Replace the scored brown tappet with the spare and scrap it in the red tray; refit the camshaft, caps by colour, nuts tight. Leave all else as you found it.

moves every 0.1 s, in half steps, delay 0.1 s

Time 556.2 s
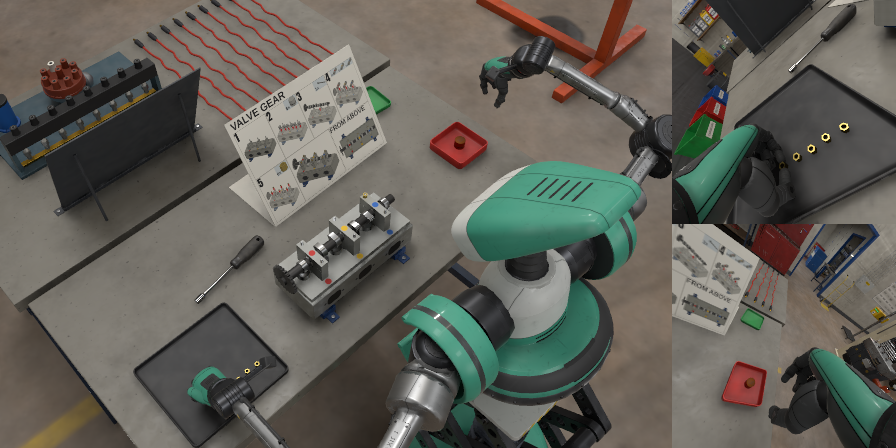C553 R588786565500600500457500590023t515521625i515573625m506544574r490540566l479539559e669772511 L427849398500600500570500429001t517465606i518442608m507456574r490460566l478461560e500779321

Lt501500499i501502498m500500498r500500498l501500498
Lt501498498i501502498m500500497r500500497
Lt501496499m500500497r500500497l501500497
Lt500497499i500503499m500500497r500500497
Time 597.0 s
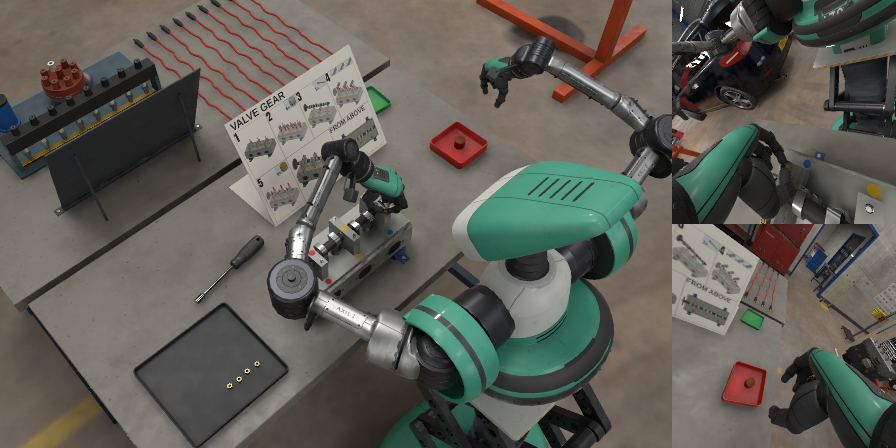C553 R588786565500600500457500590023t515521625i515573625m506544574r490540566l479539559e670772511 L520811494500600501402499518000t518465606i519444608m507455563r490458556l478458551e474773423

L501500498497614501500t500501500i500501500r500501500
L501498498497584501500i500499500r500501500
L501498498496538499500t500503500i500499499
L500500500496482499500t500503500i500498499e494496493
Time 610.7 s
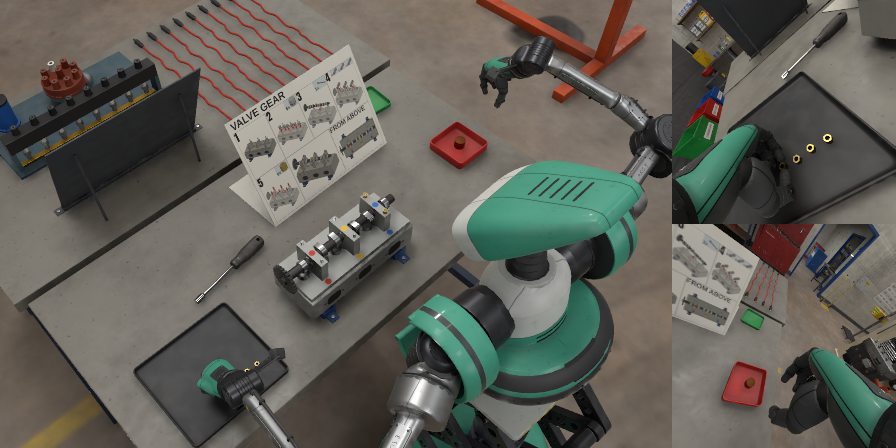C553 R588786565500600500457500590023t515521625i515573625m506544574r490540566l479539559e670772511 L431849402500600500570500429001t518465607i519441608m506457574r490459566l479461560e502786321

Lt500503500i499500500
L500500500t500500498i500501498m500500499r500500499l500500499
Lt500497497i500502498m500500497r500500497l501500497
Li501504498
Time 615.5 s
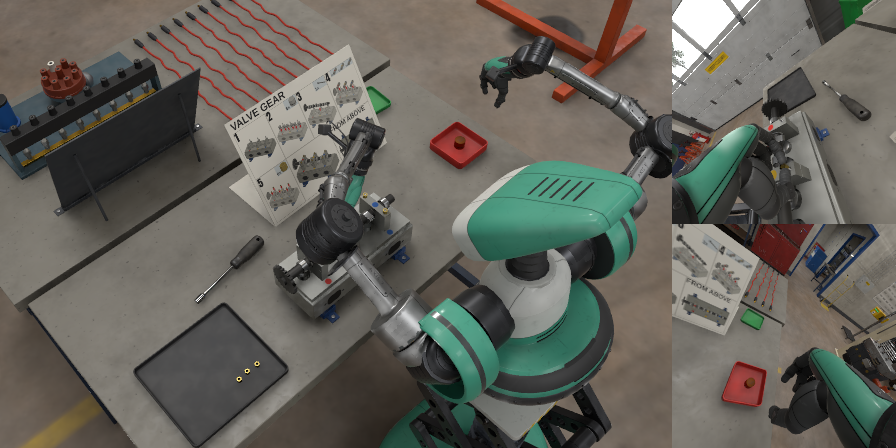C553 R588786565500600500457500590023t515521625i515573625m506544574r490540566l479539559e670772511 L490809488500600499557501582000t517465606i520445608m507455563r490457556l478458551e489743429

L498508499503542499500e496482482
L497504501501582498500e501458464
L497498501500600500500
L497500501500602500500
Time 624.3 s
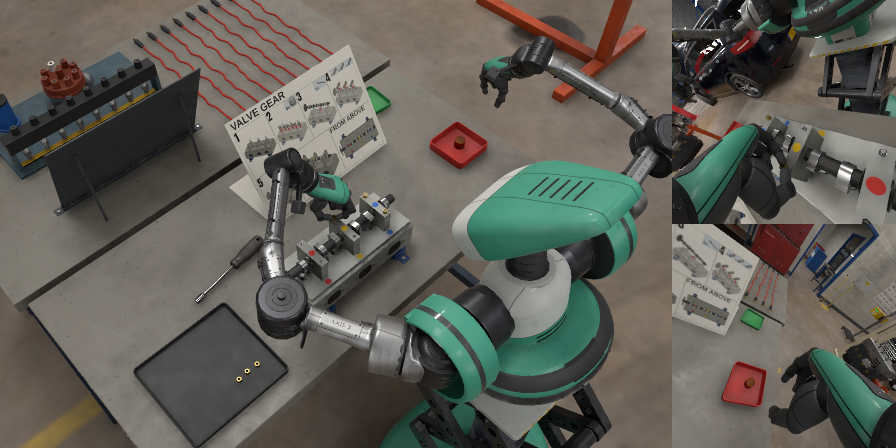C553 R588786565500600500457500590023t515521625i515573625m506544574r490540566l479539559e670772511 L490810489499600502400499495000t519464606i519444608m507455563r490457556l478458551e468770409

L503498499496576499500t500502500i500499500r500501500
Lt500502500i500499500
L501500498497470501500t500503500i500498499
L498500499499418502500t500505501i500496500m500500501e467500434
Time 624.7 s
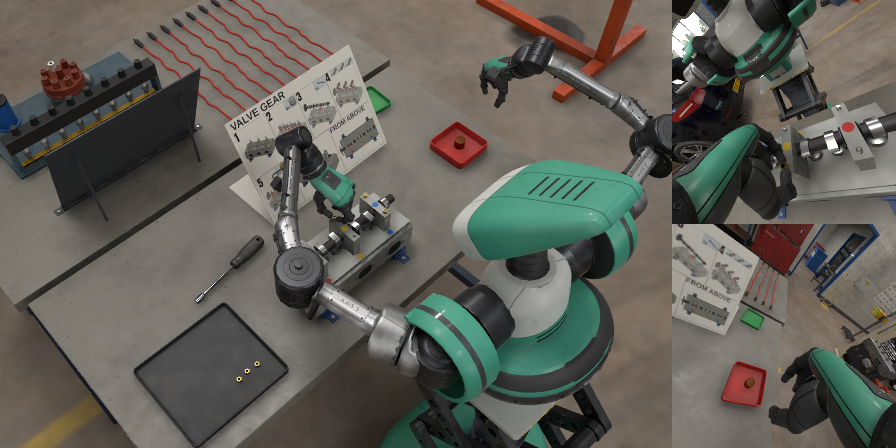C553 R588787566500600500457500590023t515521625i515573625m506544574r490540566l479539559e670772511 L491810489500600500411500545003t519467606i518442609m507455563r490458556l478458551e473770421

L496498499500394500500t499504500i499494499m500501505r500502503l500501504
L496498499498388499500t499501500m500500506r500501506l500501503
L498498499499386497500t499498500m500500506r500501505l501502506e472492398
L500498500501384498500m499500506
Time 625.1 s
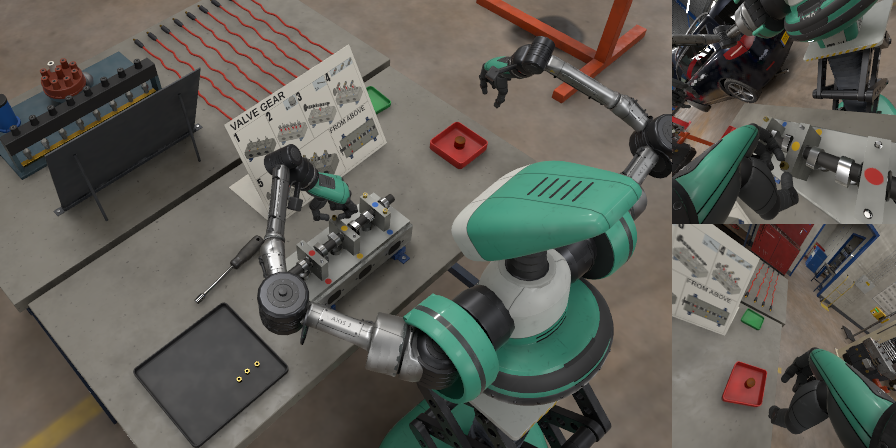C553 R587786565500600500457500590023t515521625i515573625m506544574r490540566l479539559e670772511 L489810489499600500402499481009t518471606i518437608m507456567r490460559l478459554e467770406

L501498498503388499500t500499500i500501500r500500502l501501504
L501498496503394499500i500501500r500500502l500500502e497476422
L500498496501398498500m500500502r500500502
L501498498500402500500r500500502l500500501
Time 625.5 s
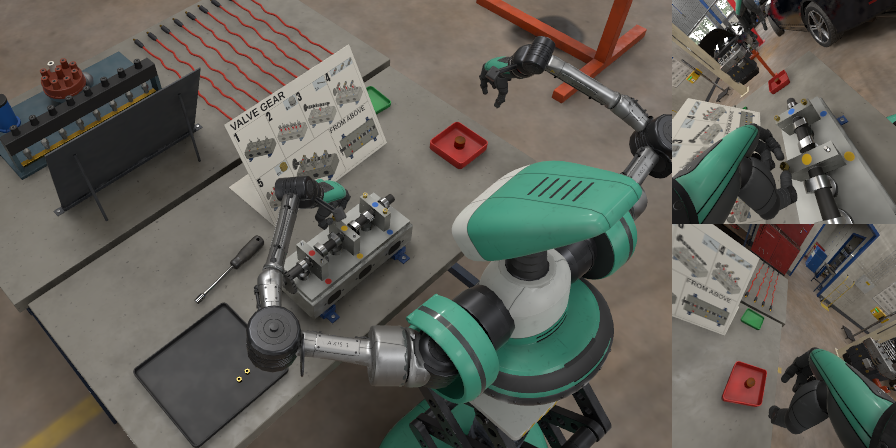C553 R588786565500600500457500590023t515521625i515573625m506544574r490540566l479539559e670772511 L489810489499600500447499415007t518469606i518436608m506456573r490460563l479461559e464766387

L501500498500404500500r500500502
L501500498502404501500e509462505
L501500498499402502500
L501498498499396502500
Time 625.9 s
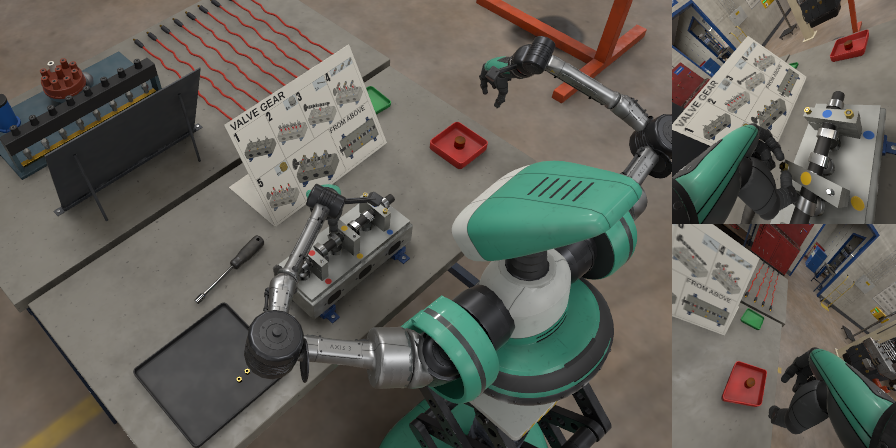C553 R588786565500600500457500590023t515521625i515573625m506544574r490540566l479539559e670772511 L489810489500600500524500403007t518469606i518437608m506457574r490460566l479461560e466757385

L501500498499388502500
L503500499499386502500e524464595
L503500499499386504500
L503500499497386503500e541474607
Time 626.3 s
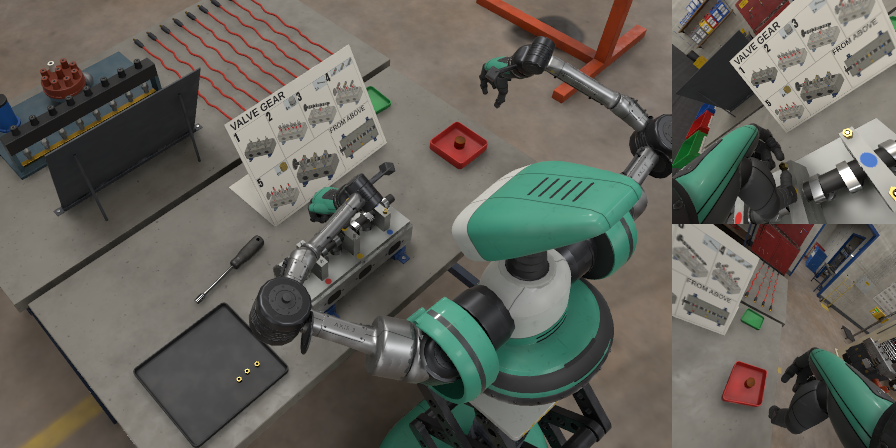C553 R588787565500600500457500590023t515521625i515573625m506544574r490540566l479539559e669772511 L489810488501600501587499450007t518469606i518437608m506457574r490460566l479461560e470751403

L505500498497386501500t499498500i500502500e549474602
L505500498497386501500t500495500i501505500e564458592
L503500497497386503500e579442581
L503496499497384503500i500505500e578452570
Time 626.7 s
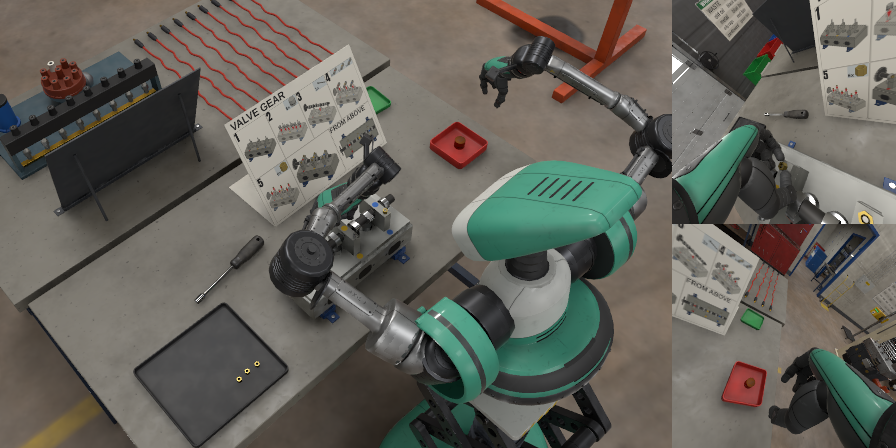C553 R588786565500600500457500590023t515521625i515573625m506544574r490540566l479539559e670772511 L490811488501600501598499521005t517467606i518438608m506456574r490460566l479461560e479746418

L502494501497390501500t500503500i500505500e553490558
L502496501498428499500i500505500
L501500498498472499500t500501500i500502499
Lt500496499i501504497m500500498r500500498l500500498
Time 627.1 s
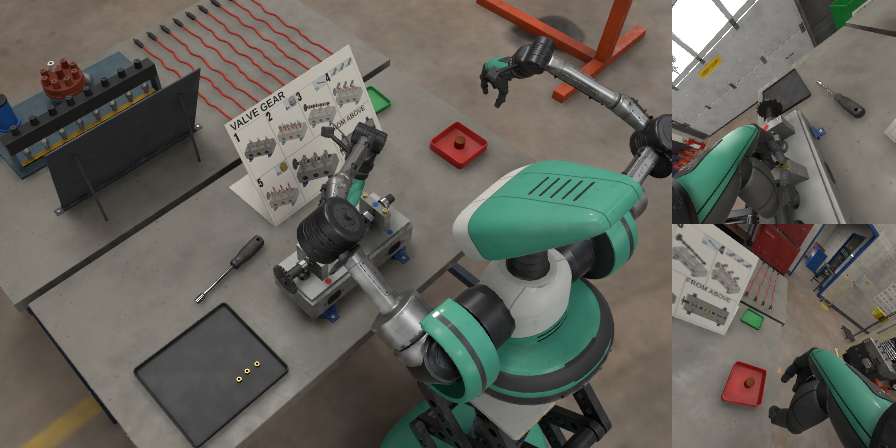C553 R588787566500600500457500590023t515521625i515573625m506544574r490540566l479539559e670772511 L490810488500600500558500582003t518468606i518443609m506456574r490460566l479461560e490742429

Lt501492497i502506496m500500497r500500497l501500497
Lt501495497i501504497m500500497r500500497
Lt501495498i501505497m500500497r500500497l501499497
L500498500500522500500t500495498i500506497m500500497r500500497
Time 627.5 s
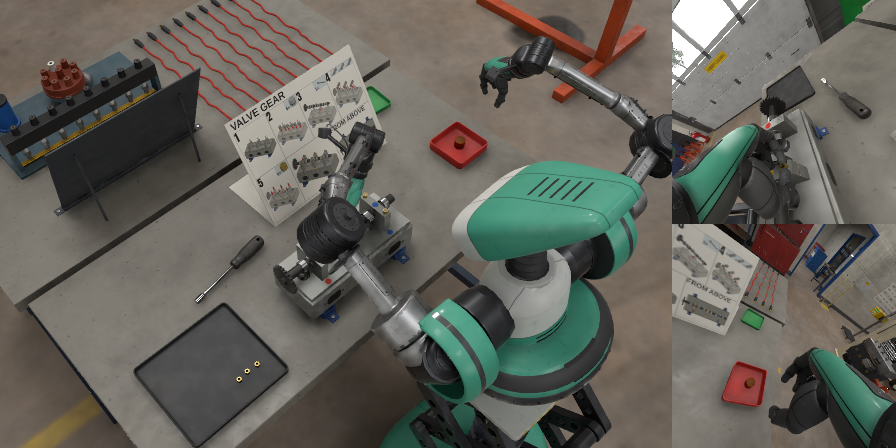C553 R588786566500600500457500590023t515521625i515573625m506544574r490540566l479539559e670772511 L491811488500600499558501582000t518465605i519444608m506456571r490460563l479461557e490742430

L498498499502564501500m500500497r500500497l500500498e492476471
L498498499503598499500m500500497r500500497l500500498
L498498499500610500500t500494498i501507497m500500497l500500498
L498498499500612500500t501494497m500500497r500499497l500499498e466482425
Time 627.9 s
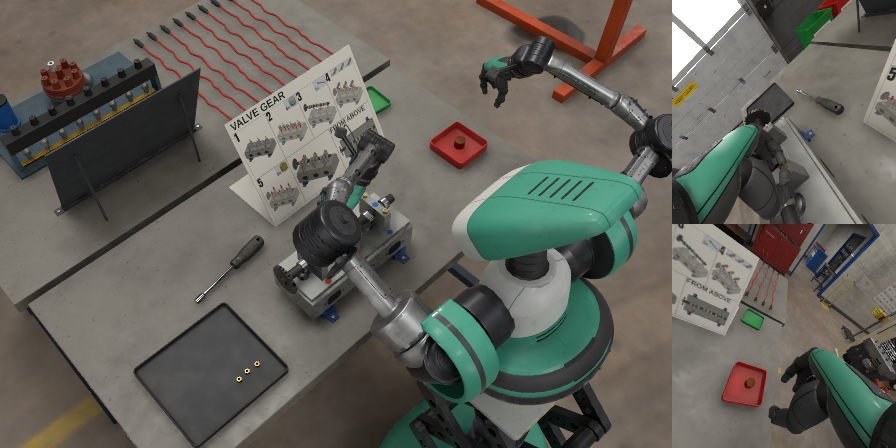C553 R588786565500600500457500590023t515521625i515573625m506544574r490540566l479539559e670772511 L490810488500600500591500542000t518465606i519444608m506456567r490460559l479460554e485737420

L497498501500612500500t501493497i502508496m500500497l500499498
L497498501500612500500e456504407
L497498501501612498500m500499498r499499499l500499499
L499498502501614498500e456532400
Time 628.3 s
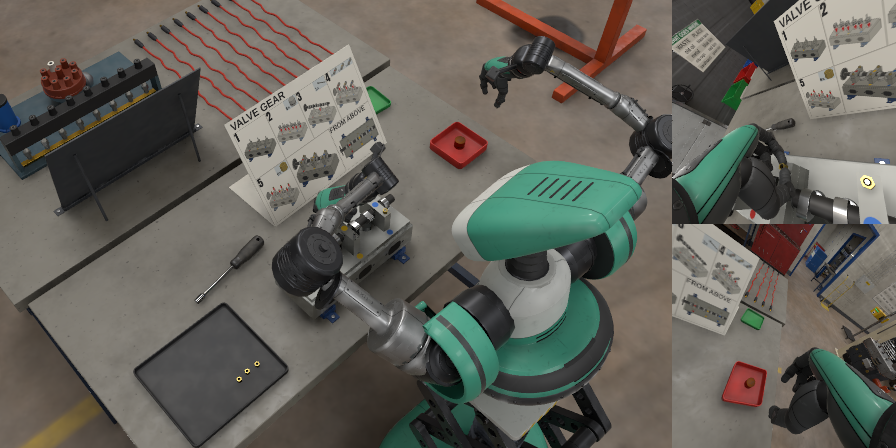C553 R588786565500600500457500590023t515521625i515573625m506544574r490540566l479539559e670772511 L489810488500600500592500461000t518465606i520445608m506456564r490459557l478459552e476738401

L499500502501614498500
L499498502501608498500i500507496r500498499e469546422
L499498502503596499500
L499498502503588499500
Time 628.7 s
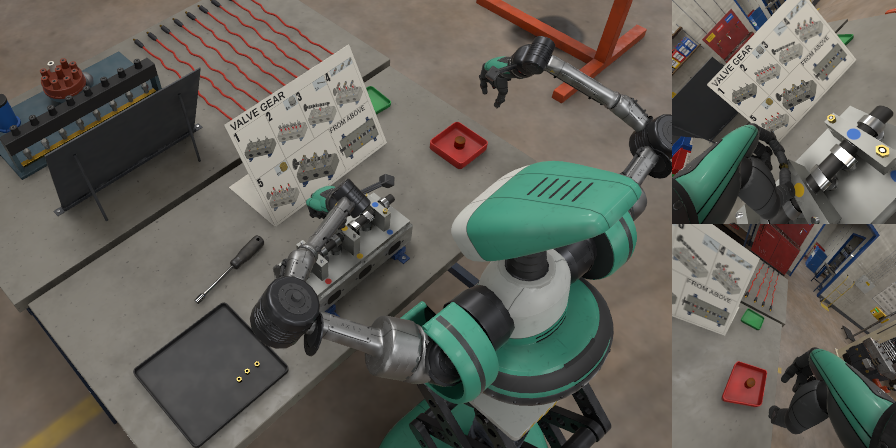C553 R587786565500600500457500590023t515521625i515573625m506544574r490540566l479539559e670772511 L489810489500600499543499410000t518465606i520445608m506455563r490458556l478458551e470745388

L501498503501586498500
L501498503501586498500e479564499
Re498500499 L501498503501590498500e478584519
L501498503499598497500e483582541
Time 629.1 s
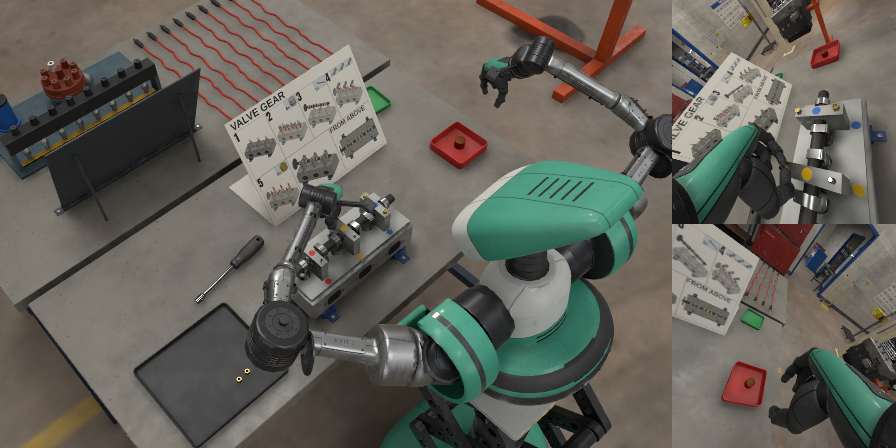C553 R588786565500600500457500590023t515521625i515573625m506544574r490540566l479539559e670772511 L489810489499600500472500404000t518465606i519445608m506455563r490457556l478458551e465761385

L502498501499604497500
L502498501499610497500
L504498501499612497500
L504498500499614497500e523512605
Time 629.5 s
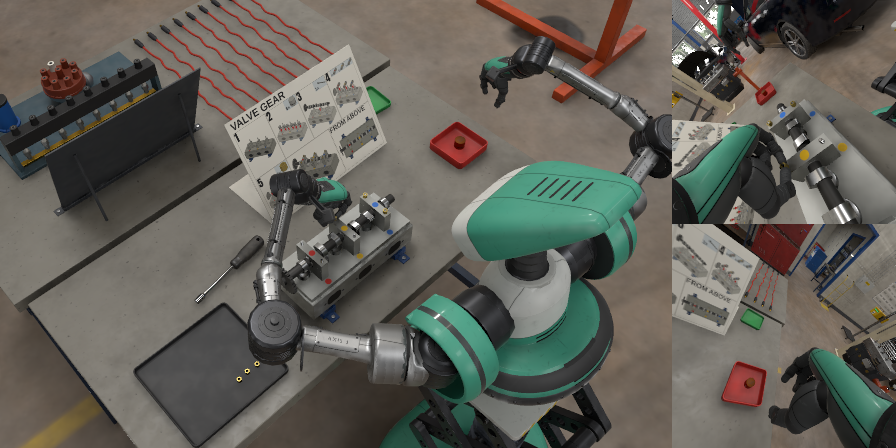C553 R588786565500600500457500590023t515521625i515573625m506544574r490540566l479539559e670772511 L489810489499600501412499452000t519464606i519444608m506455563r490457556l478458551e465770400

L503498499496614499500t500495498i501505497
L503498499496614499500t500499499i500502499e542496603
L503500497496604499500t500501500i500500499
L503498499496564499500t500502500i500499500
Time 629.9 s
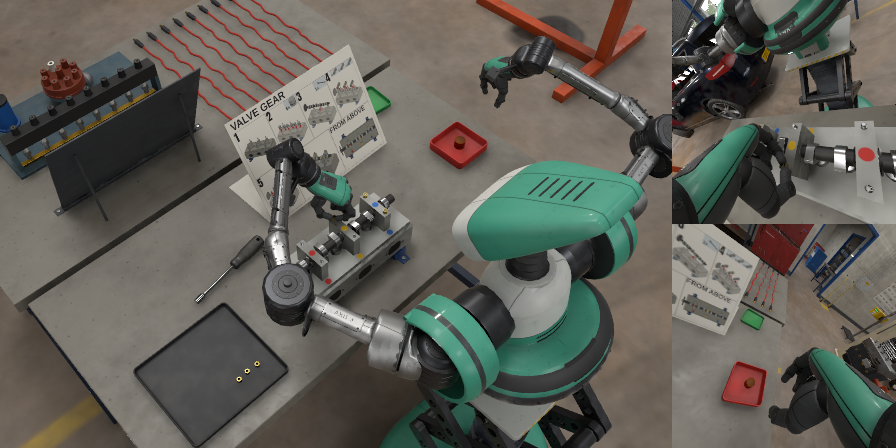C553 R588787565500600500457500590023t515521625i515573625m506544574r490540566l479539559e670772511 L490810489500600501405499532000t519465606i518443609m506455563r490457556l478458551e473770420

L503498499496512500500t500502500i500499500
L501500498497452501500t500503500i500498499
L498500499499408502500t499505501i499494499m500501502r500501502l500501501e463500427
L496498499500390500500t499504500m500501506r500502504
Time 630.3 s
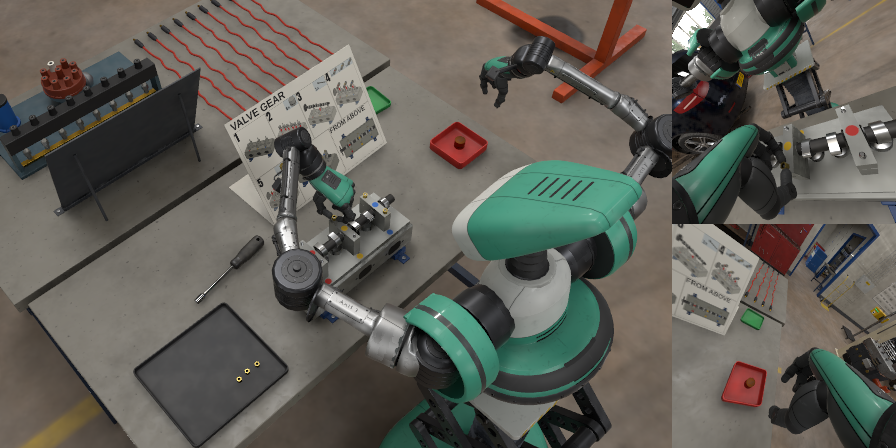C553 R588787566500600500457500590023t515521625i515573625m506544574r490540566l479539559e670772511 L490811489499600500403499525004t519468606i518441608m506455563r490457556l478458551e470770415

L498498499501386498500t499501500i500497500m500502507r500503505l501502505e466492397
L498498499501386498500m500501507r500501506l501501503
L499498497501388498500m500500505
L501500498501392498500m500499504r500499503l500500502
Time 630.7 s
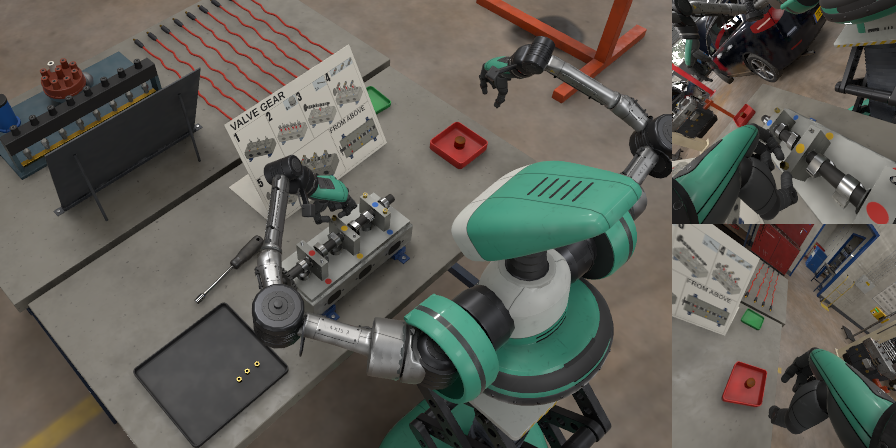C553 R588786565500600500457500590023t515521625i515573625m506544574r490540566l479539559e670772511 L489810489499600499416499446008t518470607i518437608m506457571r490459562l479460555e464769394

L501498498503394499500r500500502e499474429
L501498498502398501500r500500502
L501498496500404500500l500500502
L501498496500406500500r500501501e507466492
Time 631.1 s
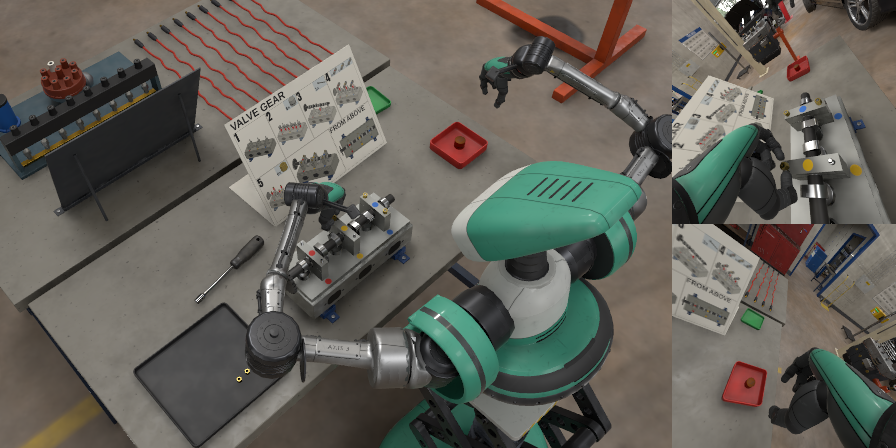C553 R588786565500600500457500590023t515521625i515573625m506544574r490540566l479539559e670772511 L489810489499600499477499403008t518470607i518437608m506457574r490459565l478461557e465763383

L501500498500404500500
L501500498499400502500l501500501
L501500498499394502500e513462562
L501500498499388502500
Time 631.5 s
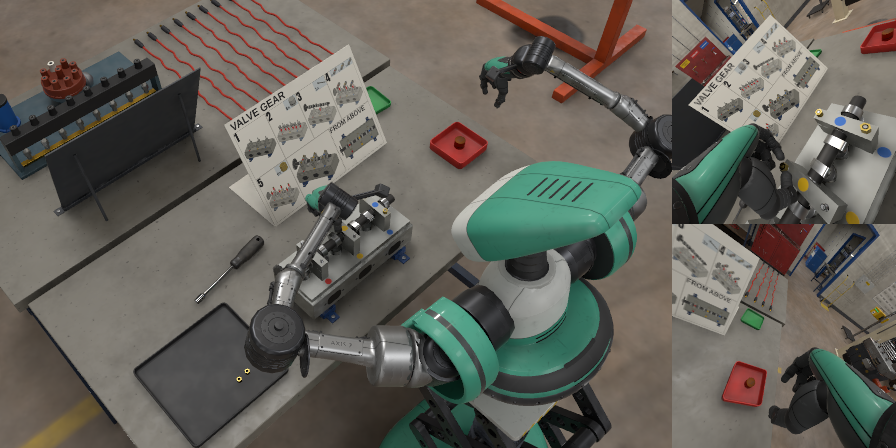C553 R588786565500600500457500590023t515521625i515573625m506544574r490540566l479539559e669772511 L489810488501600499538499408008t518469607i518437608m506457574r490460566l478461559e466758386

L503500499499386504500e529460600
L503500497497386503500
L503498497497386503500
L505500498497386501500t500496500i500504500e551474598
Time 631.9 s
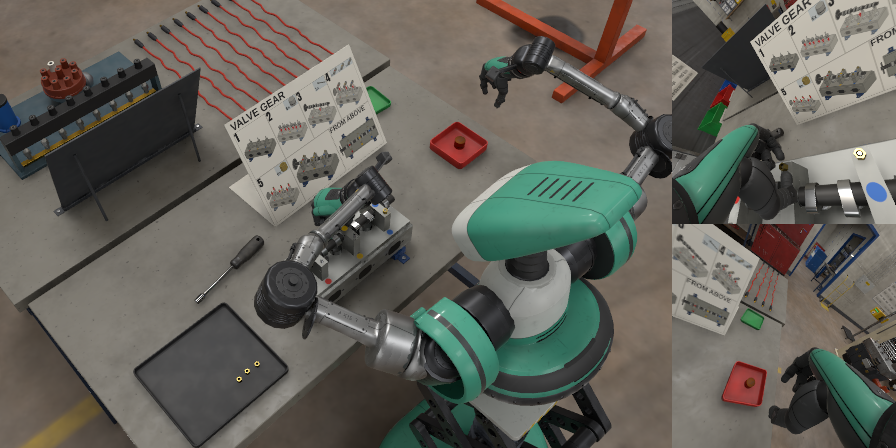C553 R588786565500600500457500590023t515521625i515573625m506544574r490540566l479539559e670772511 L489810488501600501597499476008t518469607i518437608m506457574r490460566l479461559e473751410

L505502498497386501500t500495500i500505500e570446588
L504498500497386503500i501505500e582438578
L504496500497386501500t500502500i501505500e574462570
L502496501497400501500i501505500
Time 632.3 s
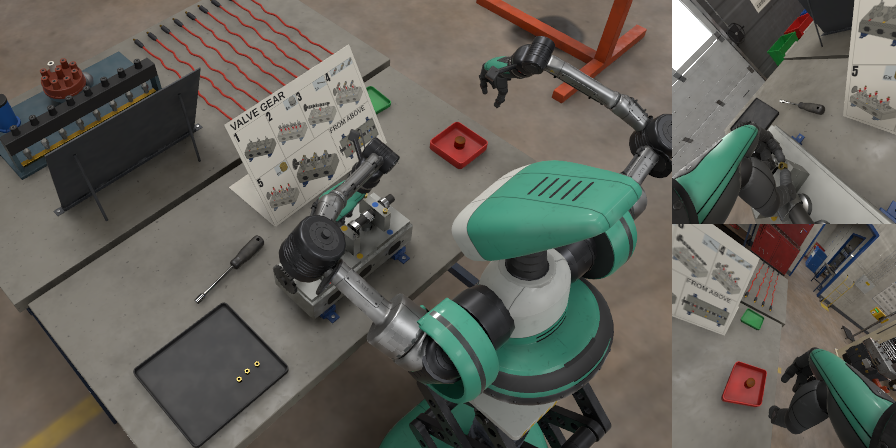C553 R588787565500600500457500590023t515521625i515573625m506544574r490540566l479539559e670772511 L490811488500600501583500556001t518466607i519442608m506457574r490460566l479461559e487741426

L502498501498442499500t500501499i500501499
L501500498t500497498i500503497m500500499r500499499l500500499
L503498499500498500500t501493497i501506496m500500497r500500497l500500497
hold
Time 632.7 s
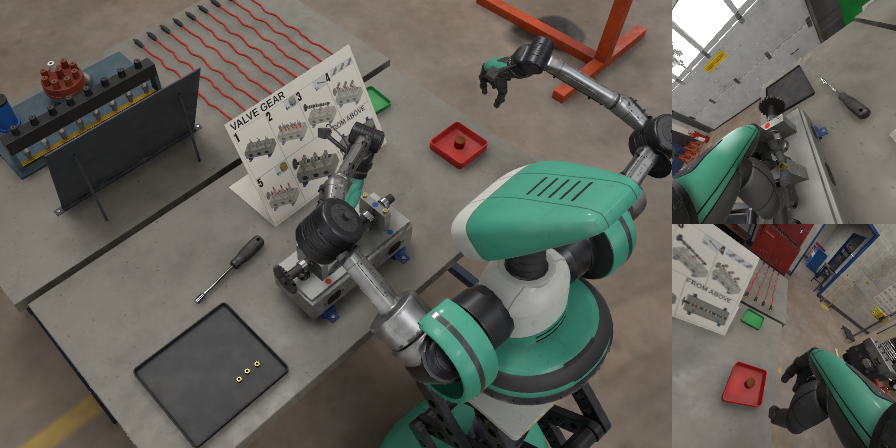C553 R587786565500600500457500590023t515521625i515573625m506544574r490540566l479539559e669772511 L490811488500600500557500582001t518466606i519443607m506456573r490460565l479461558e489742429

Lm500500497r500500497l501500498
L500498500500514500500t500495498i501507497m500500497r500500497l501499498
L498498499500556500500t500495498i501508496m500500497r500500497l501499498e492480476
L498498499500594500500t500495498m500500497r500500497l500500498
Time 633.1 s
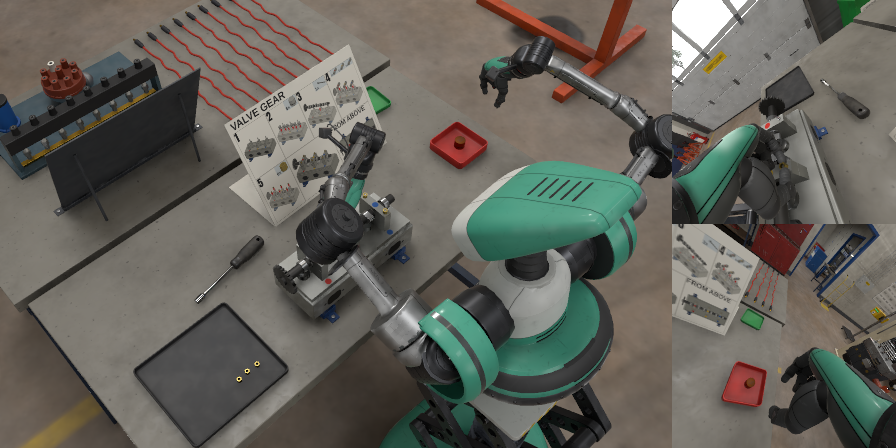C553 R588787566500600500457500590023t515521625i515573625m506544574r490540566l479539559e670772511 L490811488500600500564500576000t518465605i519444608m506456569r490460561l479460555e489741427

L499498497501610498500t500494497m500500497r500500497l500500498e474472439
L498498499501612498500m500500497l500500498
L497498501500612500500t500493497i501508496m500500497r500499498l500499498e461490417
L497498501500614500500
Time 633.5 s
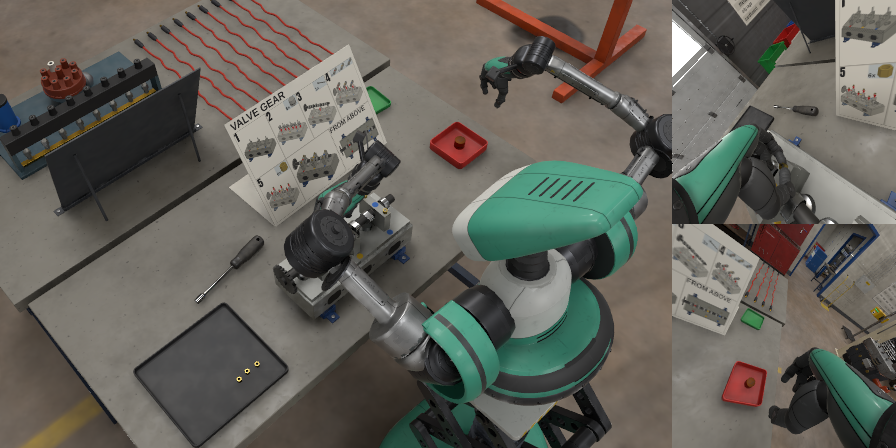C553 R588786565500600500457500590023t515521625i515573625m506544574r490540566l479539559e670772511 L490811488500600500600500506000t518465605i519444608m506456565r490460558l479460552e481737413

L497498501500614500500m500499498e455514402
L497498501501612498500r499499499l500499499
L497498501501612498500e461540404
L499498502501608498500
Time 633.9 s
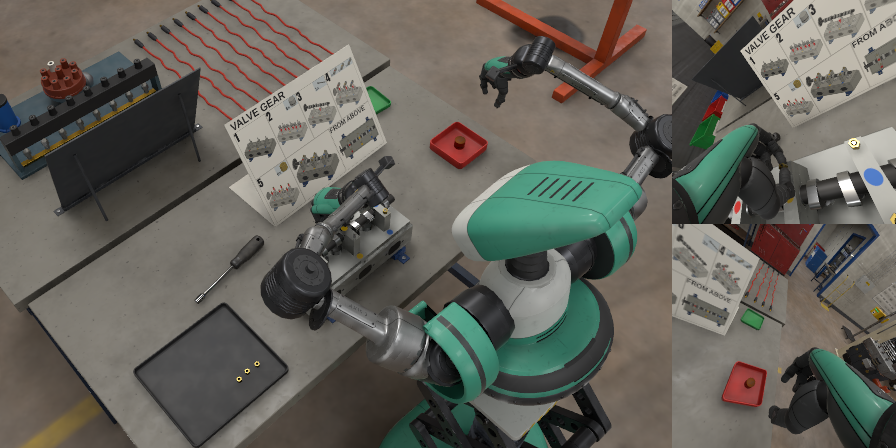C553 R588786565500600500457500590023t515521625i515573625m506544574r490540566l479539559e670772511 L489810488500600499571499430000t518465606i519445608m506455563r490459557l478458551e472742392

L499498502503598499500i502508495r500498499
L499498502503590497500e481542454
L499498502501588498500
L501498503501586498500e479564499
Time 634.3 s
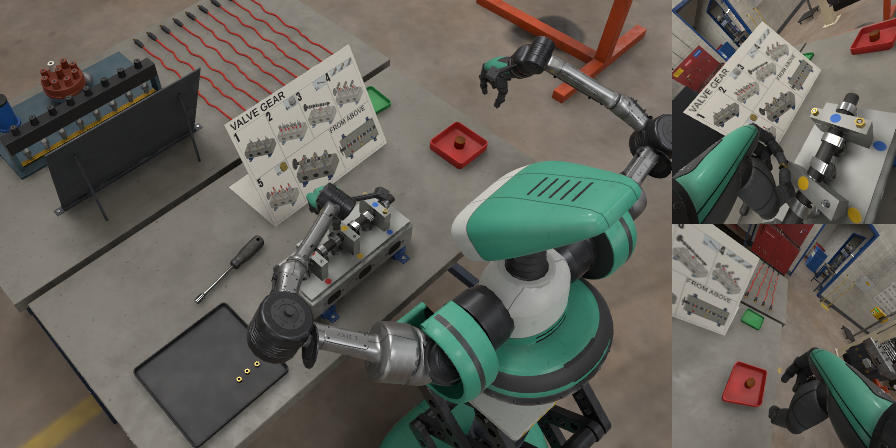C553 R587786565500600500457500590023t515521625i515573625m506544574r490540566l479539559e670772511 L489810489499600499506500400000t518465606i520445608m506455563r490457556l478458551e468751383

L501498503501588498500e474586514
L499498502501594498500e482584532
L501498503499602497500
L502498501499610497500
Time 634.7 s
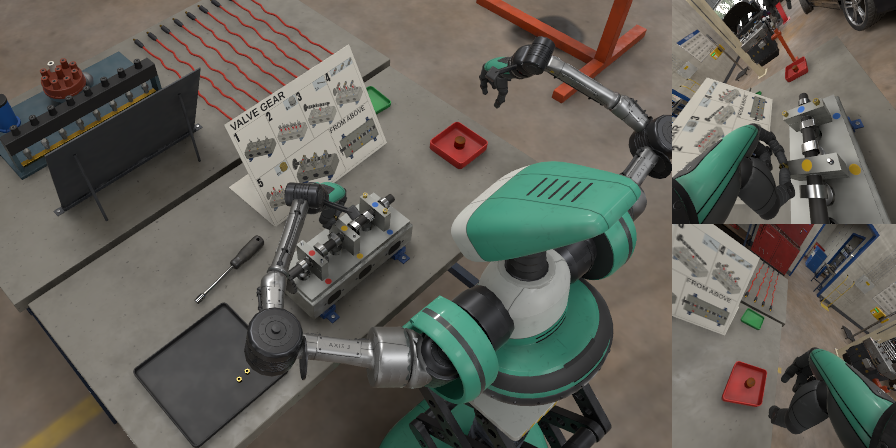C553 R588786565500600500457500590023t515521625i515573625m506544574r490540566l479539559e670772511 L489811489499600500442499418000t518465606i520445608m506455563r490457556l478458551e464767390

L502498501499612497500
L504498501499614497500
L504498500499614497500t501494497i501506496e531504606
L503498499498614499500t500498499i500503499
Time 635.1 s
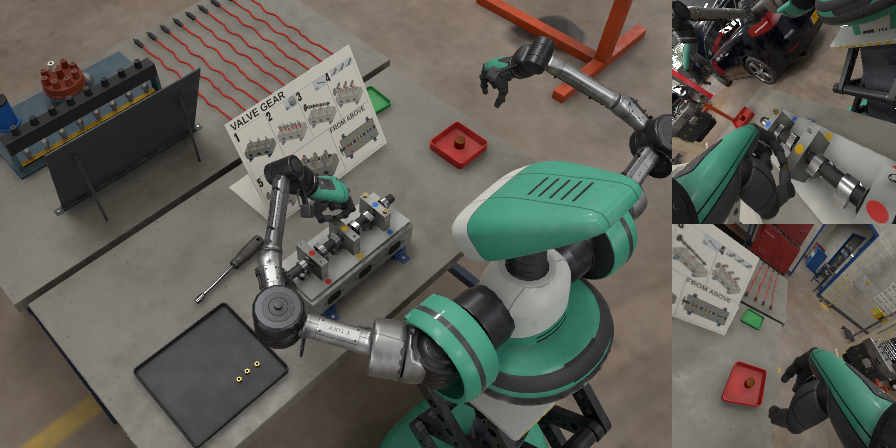C553 R588786565500600500457500590023t515521625i515573625m506544574r490540566l479539559e670772511 L490811489500600501401500487000t518465606i520445608m506455563r490457556l478458551e468771410

L503498499497608501500t500501500i500499500
L503498499497572501500e533494561
L501500498496524500500t500502500i500499499
L498500499497464501500t500503501i500498500
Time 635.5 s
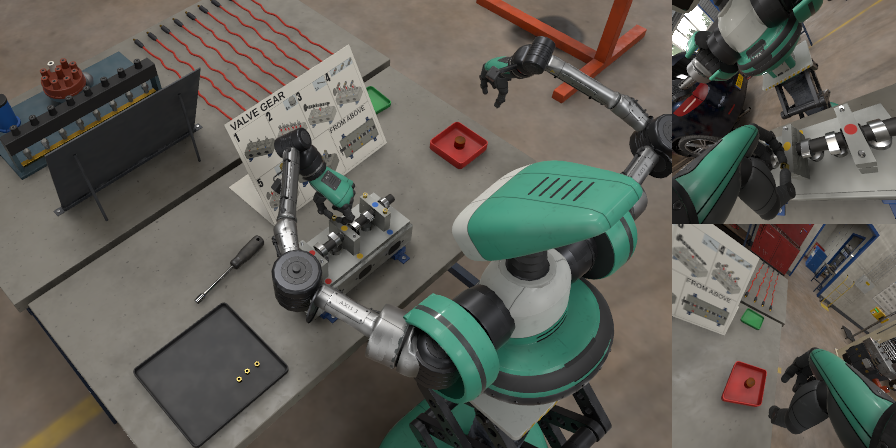C553 R588787566500600500457500590023t515521625i515573625m506544574r490540566l479539559e670772511 L491810489500600501412500548002t518466606i520443609m506455563r490457556l478458551e474770422

L498500499499414502500t500505501i500495499m500500501r500501501l500500501e465502434
L496498499500392500500t500504500i499494499m500501505r500502504l500502504
L496498499501386498500t500500499m500502507r500501503l500501503e463498399
L498498499501386498500i499499500m500501507r500501506l501502505
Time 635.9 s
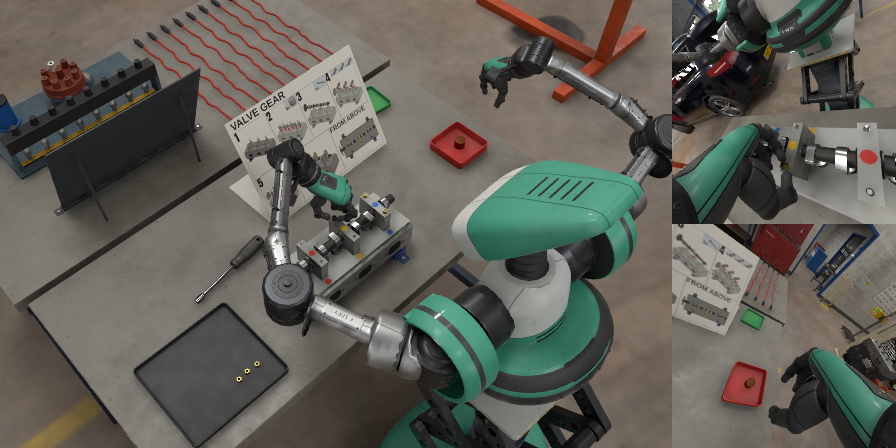C553 R588787565500600500457500590023t515521625i515573625m506544574r490540566l479539559e670772511 L490811489499600500400499499008t518470607i520438608m506456565r490458557l478459552e468771411

L499498497500386500500i499500501m500500506l500500503e482484399
L499498497500390500500r500500504l500500503
L501498498503394499500i499500500r500500502l500500502
L501500498503398499500r500500502e502470443
